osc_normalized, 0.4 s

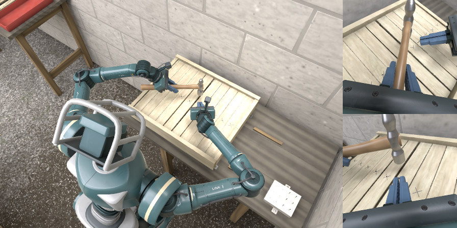R 544 -51 170, 64 54 -54, 63 -77 -2, 3. L 531 87 212, 39 -54 -74, -82 -58 -1, 21. Base. Camera -81 -406 1287, 38 34 -86, 60 -80 -5

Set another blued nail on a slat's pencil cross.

[0.008, 0.034, -0.075, 0.006, 0.001, 0.007, 0.91, 0.000, 0.000, 0.000, 0.000, 0.000, 0.000, 1.00, 0.000, 0.000, 0.000]
